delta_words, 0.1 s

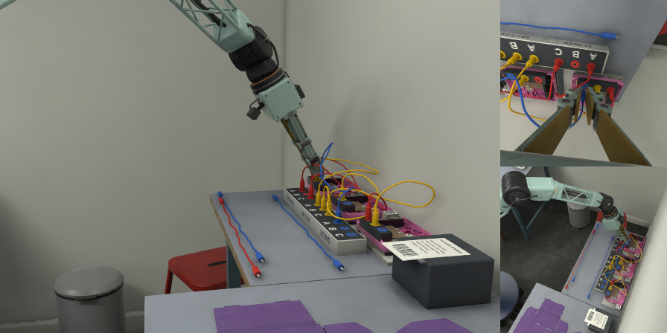R 166 285 1318, 49 87 9, -19 0 98, 10. Base. Camera 385, 0 21 98, 100 0 0

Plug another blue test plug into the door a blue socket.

R right 1 down 13 tipaway 0 close 10 B500500500
